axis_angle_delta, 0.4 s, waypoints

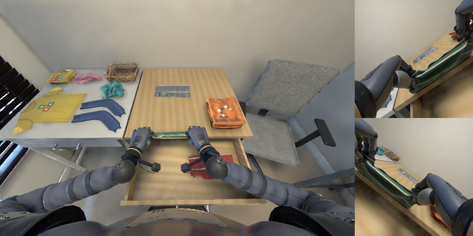R 431 -53 882, 54 21 -82, 79 22 57, 0, tips 15 40 126, 21 52 126, 3 51 126, -13 47 121, -27 49 110. L 428 127 881, 56 -12 -82, -81 11 -58, 0, tips 15 -37 126, 20 -53 126, 4 -52 126, -12 -47 122, -28 -49 109. Base. Head 0 52. Camera 125 0 1407, 61 0 -79, 0 -100 0

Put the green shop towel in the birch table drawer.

right position: -3.2 1.4 -0.6; rotation: -0.12 0.85 0.52 5.4; thumb: 0.2 2.5 -1.0; index: -0.1 -1.5 -0.6; middle: 0.1 -0.7 -0.4; ring: 0.0 0.0 0.0; little: 0.0 0.0 0.0
left position: -3.2 1.4 -0.6; rotation: 0.33 0.75 0.58 6.5; gripper: 0.0; thumb: 0.2 -2.6 -1.0; index: -0.1 1.6 -0.6; middle: 0.1 0.8 -0.5; ring: 0.0 0.0 0.0; little: 0.0 -0.1 0.0
base: 0.0 0.0 0.0
head: -0.1 0.0
